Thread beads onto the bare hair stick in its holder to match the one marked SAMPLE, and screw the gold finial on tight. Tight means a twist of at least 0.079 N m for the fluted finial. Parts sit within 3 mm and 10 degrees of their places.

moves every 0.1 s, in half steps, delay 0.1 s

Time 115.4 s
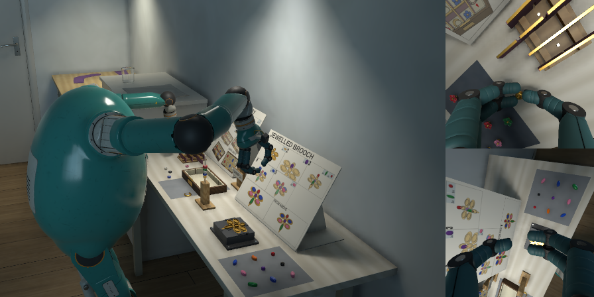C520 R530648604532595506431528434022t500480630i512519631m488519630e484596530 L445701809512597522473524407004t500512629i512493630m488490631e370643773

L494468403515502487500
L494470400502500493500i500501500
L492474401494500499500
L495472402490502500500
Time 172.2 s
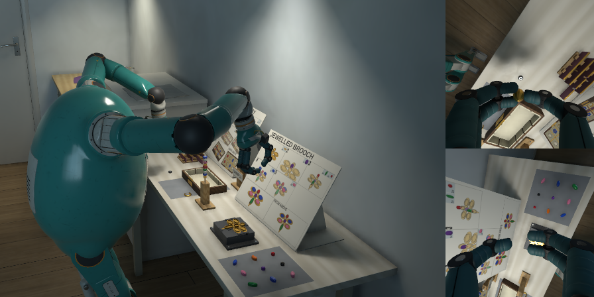C520 R530648604532595506431528434022t500480630i512519631m488519630e484595530 L441683748508599507550490586007t500514629i512490630m488490630e372603775

L553466419494488502500e584528510
L554462418496488498500e587522504
L552466415496490495500e590520498
L551466418497490492500e590514491
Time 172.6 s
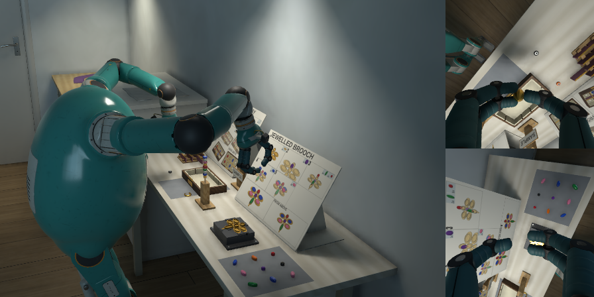C520 R530648604532595506430527434022t500480630i512519631m488519630e484596530 L453676730508600504543493590007t500514629i512490630m488490630e392609776

L551466418497488490500
L551464418497488485500
L549466417497490482500
L549466417496492481500
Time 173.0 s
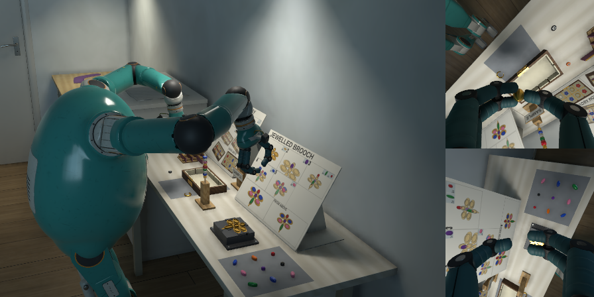C520 R530648604532595506431527434022t500480630i512519631m488519630e484596530 L462669714516599503535491593007t500514629i512490630m488490630e407610773

L550466416493492483500
L551466418491492491500e581492455
L553466419491492509500
L554468421493492525500
